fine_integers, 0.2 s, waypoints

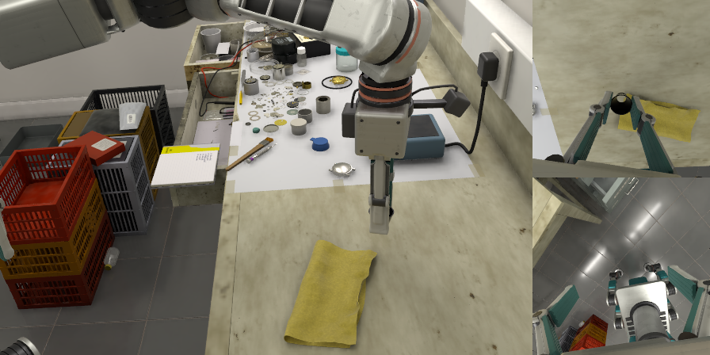R 491 58 194, 0 0 -100, 0 -100 0, 144. L 716 542 71, 0 1 -100, 36 -93 -1, 32. Camera 1000 -33 559, -54 64 -55, 80 60 -8
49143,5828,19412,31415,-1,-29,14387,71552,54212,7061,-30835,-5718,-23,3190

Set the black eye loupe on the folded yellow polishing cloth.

49145,5839,19463,31415,3,-11,14385,71068,48495,7139,-30931,-5729,84,2827
